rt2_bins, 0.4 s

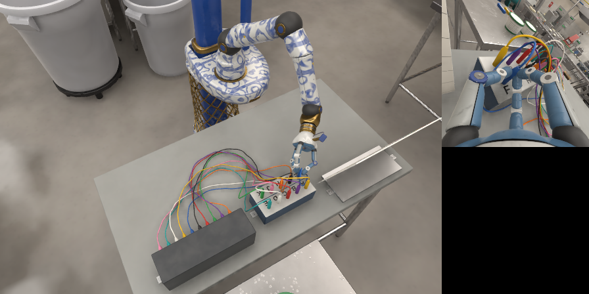R 692 -68 996, 68 -69 -26, -69 -72 9, 6, tips 0 -15 145, 8 7 143, -4 6 144. Base. Camera 1080 -561 2007, -51 24 -83, 47 88 -4

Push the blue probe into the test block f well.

0 128 127 134 130 131 128 232 128 121 130 132 132 130 124 132 129 128 128 128
